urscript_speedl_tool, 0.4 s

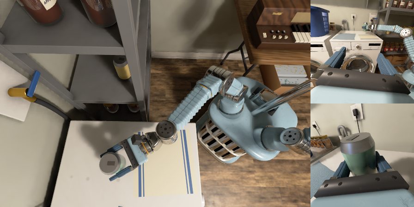R -148 550 -5, -87 11 -48, -48 0 87, 68. L 621 536 -158, -99 7 15, 16 13 98, 94. Camera 645, 1 93 37, 100 -1 0

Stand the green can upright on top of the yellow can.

speedl(in_tool([0.037, 0.003, -0.215, -0.10, 0.00, 0.02]), a=5) # right
rq_move(76) # right
speedl(in_tool([0.000, 0.000, 0.000, 0.00, 0.00, 0.00]), a=5) # left
rq_move(0) # left
